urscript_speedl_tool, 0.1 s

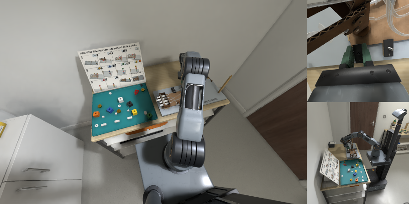R 241 610 576, 15 87 -47, -96 0 -30, 23. Base. Camera 682, 0 82 57, 100 0 0

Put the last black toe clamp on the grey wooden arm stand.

speedl(in_tool([-0.012, 0.002, 0.024, 0.00, 0.00, 0.00]), a=5)
rq_move(254)
set_base([0.000, 0.000, 0.00])
